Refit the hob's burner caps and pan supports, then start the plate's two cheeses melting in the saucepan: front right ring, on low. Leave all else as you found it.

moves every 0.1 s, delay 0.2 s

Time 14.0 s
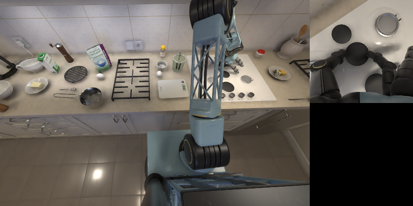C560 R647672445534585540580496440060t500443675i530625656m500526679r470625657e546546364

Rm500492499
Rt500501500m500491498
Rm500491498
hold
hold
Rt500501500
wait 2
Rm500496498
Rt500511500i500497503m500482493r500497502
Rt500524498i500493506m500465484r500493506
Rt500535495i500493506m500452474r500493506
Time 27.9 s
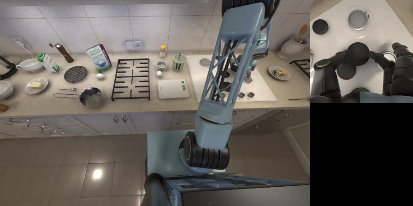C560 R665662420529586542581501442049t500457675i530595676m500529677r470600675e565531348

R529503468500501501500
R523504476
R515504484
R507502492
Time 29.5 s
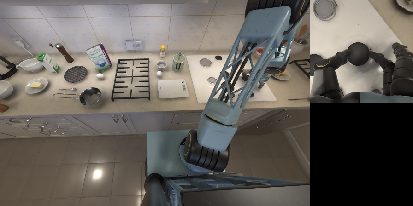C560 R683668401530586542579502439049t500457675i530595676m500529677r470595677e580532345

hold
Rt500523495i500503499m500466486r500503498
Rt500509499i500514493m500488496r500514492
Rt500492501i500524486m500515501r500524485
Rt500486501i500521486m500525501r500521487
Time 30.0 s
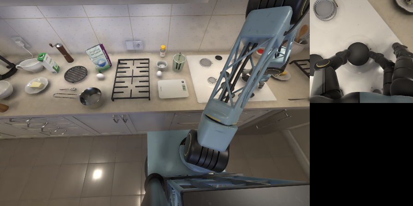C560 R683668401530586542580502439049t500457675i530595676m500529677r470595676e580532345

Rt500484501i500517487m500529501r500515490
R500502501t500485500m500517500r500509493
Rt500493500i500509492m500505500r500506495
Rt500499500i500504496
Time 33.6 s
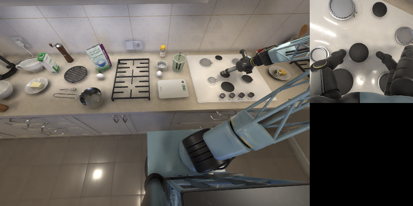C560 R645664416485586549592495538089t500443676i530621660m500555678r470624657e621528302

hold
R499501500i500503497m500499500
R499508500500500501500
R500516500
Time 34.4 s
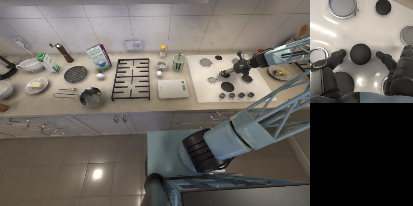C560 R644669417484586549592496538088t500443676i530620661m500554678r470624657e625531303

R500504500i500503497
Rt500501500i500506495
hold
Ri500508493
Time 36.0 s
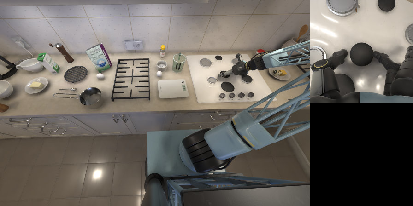C560 R644672417482585549592497538071t500448676i530624657m500541678r470624657e627533304

Rt500505500m500495500
Rt500505500m500495500
Rt500505500m500494500
Rt500505500m500494500
Rt500505500m500494500
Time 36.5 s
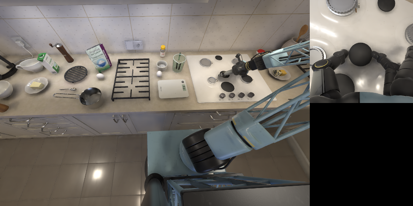C560 R644672417482585549592497538065t500449676i530624657m500538678r470624657e627533304

Rt500505500m500494500
Rt500501500m500494499
Rm500493499
R500503500
hold
Rt500501500m500494499
Rm500498499
Rt500512499i500497503m500482495r500497502
Rt500524496i500493506m500466487r500493506
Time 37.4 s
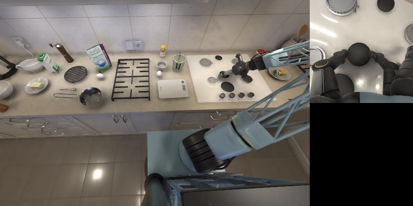C560 R644672417483585549592497538059t500449676i530624657m500532679r470624657e627533304

Rt500534492m500454478r500493506
Ri500492506r500492506
Rt500527493i500492506r500492506
Ri500492506r500492506
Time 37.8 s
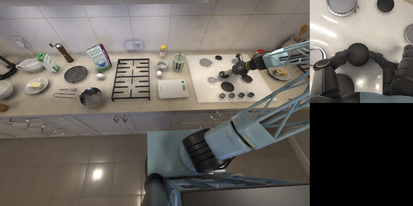C560 R644672417482585549592497538048t500457675i530617663m500528678r470617663e627533304

Rt500526494i500492505r500492505
Ri500492505r500492505
Ri500492505r500492505
Ri500492505r500492505
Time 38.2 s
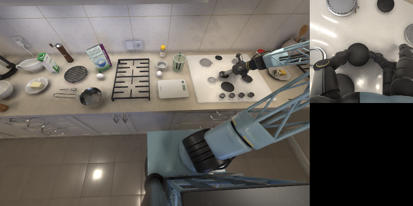C560 R644672417482585549593497538048t500457674i530609669m500528678r470608669e627533304

hold
R500504500
R500503500
R500502500
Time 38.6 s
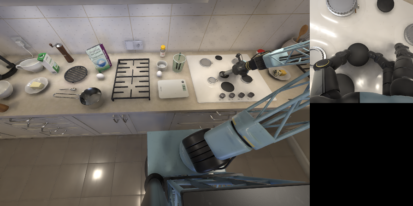C560 R644672417483585549593497538048t500457675i530600674m500528678r470604672e627533304

R500501499
R500500499
R500499500
R500497500
R500495500
R500493499
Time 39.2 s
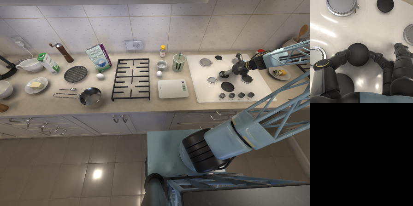C560 R644672417483585549592496538048t500456675i530600675m500528678r470601674e626533304

R500492500
R503488503
R508483507500502500500
R516484515500507501500
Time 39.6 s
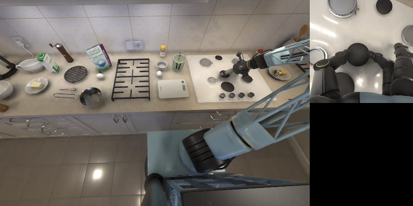C560 R644669417483585550592496538048t500456675i530600675m500527678r470599675e625531303

R523489523499512502500
R529496528499516502500
R531498530500518502500
R532499530500519502500
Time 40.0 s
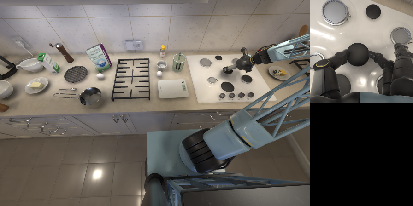C560 R650664422487585550596498529048t500456675i530600675m500527678r470599675e622530307

R532500531500520502500
R532500532500520501500e491512532
R532500531500520501500
R532503530500517501500e488516537
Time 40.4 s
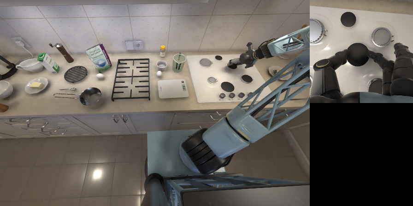C560 R663663435496585552600502504048t500456675i530600675m500527678r470599675e619534318

R530505529500512500500e487519539
R524506523500507500500e489518533
R518505516e492515524
R509503508
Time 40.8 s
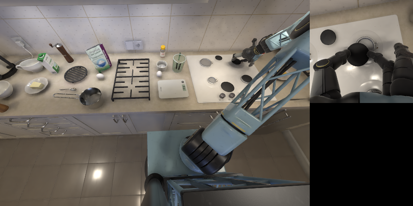C560 R676664447506586551598504481048t500456675i530600675m500527678r470599675e615541333

hold
R500499500
hold
R500500500500501499500
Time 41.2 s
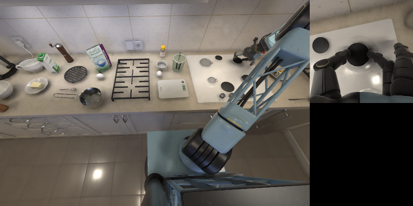C560 R681666452508586551598504479048t500456675i530600675m500527678r470599675e613546340

R502501500
R504502500e500503503
R505504500e499504505
R502505500e498503505
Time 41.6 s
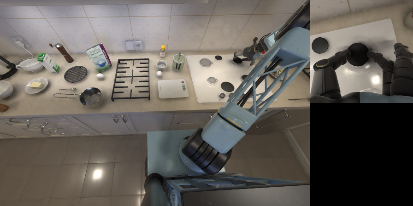C560 R681666452509586551597503478048t500456675i530600675m500527678r470599675e613546340

R499505500e499503504
R499505499e500502502
Re501502501
hold
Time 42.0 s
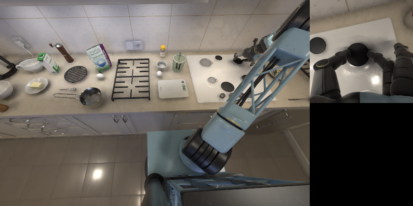C560 R683668452509586551597503478048t500456675i530600675m500527678r470599675e613547342

R500502500
hold
Rm500458479
Rt500520496i500505497m500470487r500505497
Rt500504500i500513492m500499498r500513492
Rt500491501i500523484m500523500r500523484
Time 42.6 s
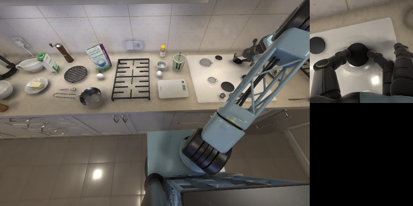C560 R683668452509586551598503478048t500456675i530600675m500527678r470599675e613547342

Rt500488501m500528500
Rt500486501m500528501r500512490
Rt500489500i500505495m500514500r500506495
Rt500492500m500503500
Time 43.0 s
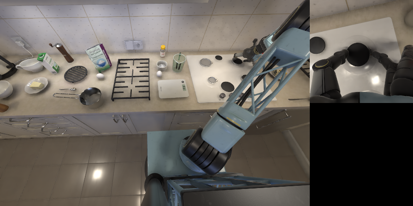C560 R682668452509586551597503478076t500449676i530621660m500547678r470621661e613547342

R500499500t500499500
R500494500t500502500m500498500
R499487500500499500500
R496480501500498500500t500503500
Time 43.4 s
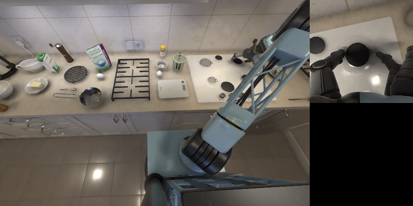C560 R683669452509586551597503478091t500441676i530624657m500555678r470625657e613547342

R490478503500495499500
R474485510500487498500
R457497517500479496500
R447505522500474495500
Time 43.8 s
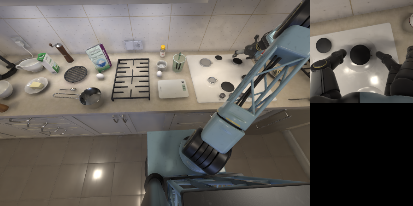C560 R680661453507585552599502483087t500444676i530624657m500554678r470625657e611544340

R444506523500473495500
R448505520500478496500
R455506518500484497500
R466505513500491499500
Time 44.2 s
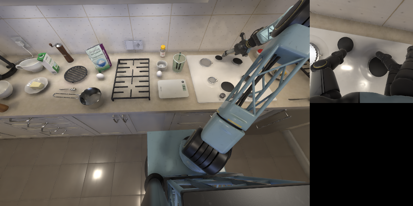C560 R658662461495586552598495519087t500444676i530624657m500554678r470625657e609544341

R476503509
R488501504
hold
hold
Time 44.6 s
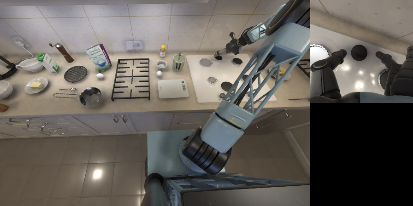C560 R645664466491586551595493529087t500444676i530624657m500554678r470625657e606544344

hold
R500508501500499500500t500503500m500497500
R500516501501498501500t500505500m500495500
R500519501m500495500
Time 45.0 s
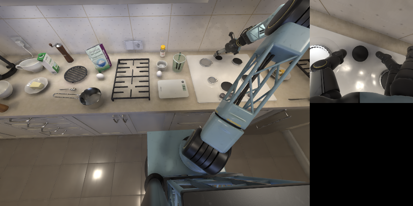C560 R645664467491586551595493529087t500444676i530624657m500554678r470625657e605544344

R501514500t500505500m500495500
R499509499i500499501m500494500r500499500
R500507499t500513498i500496504m500480497r500497503
R501504500t500501500i500501500m500499500r500500499
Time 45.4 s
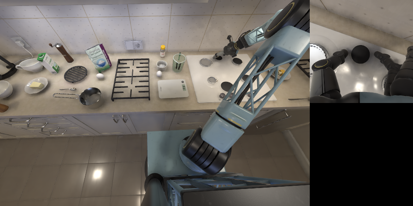C560 R645671467489585551595494531076t500449676i530624657m500548678r470625657e609547345

Ri500501499m500504500
Rr500501499
R499502500t500496501r500503497
Rt500501500m500498500
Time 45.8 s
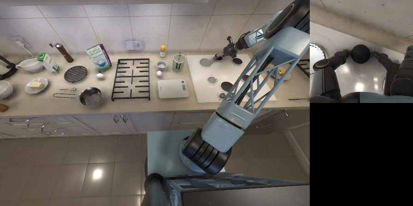C560 R645672467488585551595494531068t500453675i530624657m500544678r470621661e609548346

Rt500505500m500495500
hold
Rm500495500
Rt500505500m500495500
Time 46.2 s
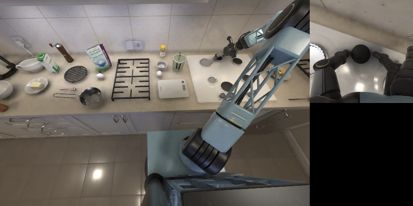C560 R645672467488585551595495531066t500454675i530624657m500543678r470620661e609548346

Rm500495500
Rt500505500m500495500
Rt500505500m500495500
Rm500495500
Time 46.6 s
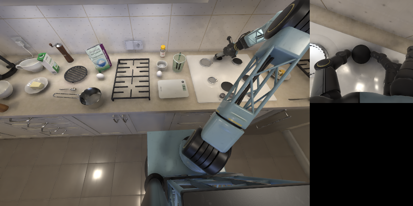C560 R645672467488585551595495531058t500457676i530624657m500538678r470620661e609548346

Rt500505500m500495500
Rt500505500m500495500
Rt500505500m500495500
Rt500505500m500495500
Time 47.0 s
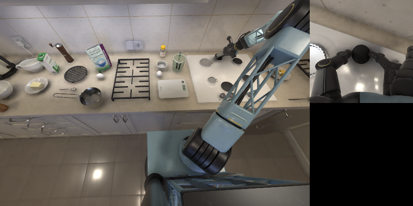C560 R645672467488585551595495531049t500460676i530624657m500532678r470620661e609548346

Rt500505500m500501500
Rt500505500
Rt500505500
Rt500505500
Rt500505500
